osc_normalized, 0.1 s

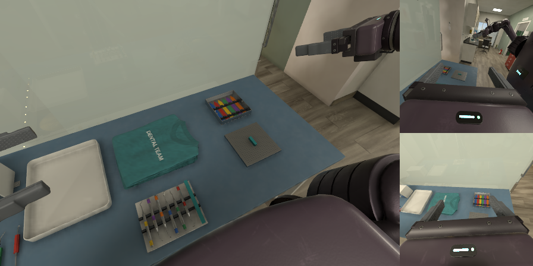R 344 -494 1390, 86 13 -50, 12 -99 -5, 110. L 364 89 1369, 8 -99 -7, -99 -9 7, 110. Base. Camera 117 -40 1609, 53 -33 -78, -53 -85 0

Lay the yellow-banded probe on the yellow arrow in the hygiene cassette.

[0.001, 0.007, 0.002, 0.000, 0.000, 0.000, -1.00, 0.001, 0.007, -0.001, 0.000, 0.000, 0.000, -1.00, -0.023, -0.058, 0.041]
